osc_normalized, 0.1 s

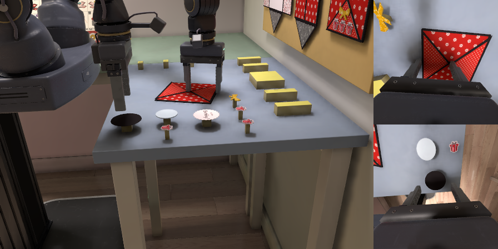R 292 -271 78, 0 0 -100, 0 -100 0, 78. L 481 -65 18, 0 0 -100, -95 32 0, 73. Camera 399 -920 313, 3 90 -43, 100 -6 -4

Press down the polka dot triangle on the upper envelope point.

[0.000, 0.000, 0.000, 0.000, 0.000, 0.000, -0.41, 0.000, 0.000, 0.000, 0.000, 0.000, 0.000, -0.43]
